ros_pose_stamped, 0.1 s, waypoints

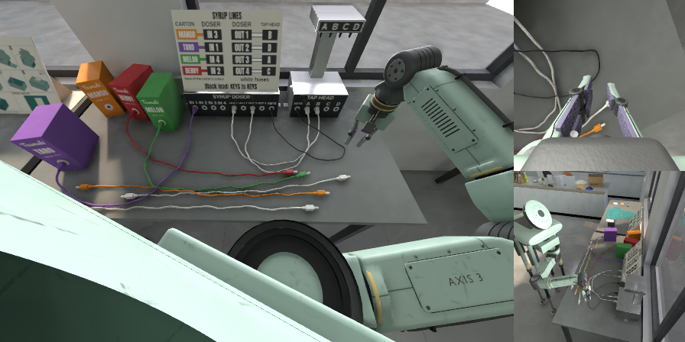R 726 -112 120, 12 0 -99, -20 -98 -3, 24. Base. Head 24 57. Camera 220 28 547, 50 22 -84, 41 -91 0
pose: {position: {x: 0.7263, y: -0.1118, z: 0.1201}, orientation: {x: -0.993, y: 0.100, z: -0.057, w: 0.008}}
gripper: {position: 0.0243}
base: {forward: 0.0000, left: 0.0000, turn_left: 0.000}
head: {pan: 0.419, tilt: 0.993}

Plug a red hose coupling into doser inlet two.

pose: {position: {x: 0.6663, y: -0.0509, z: 0.1001}, orientation: {x: -0.967, y: 0.243, z: -0.073, w: 0.000}}
base: {forward: -0.0004, left: -0.0001, turn_left: 0.000}
head: {pan: 0.421, tilt: 0.991}
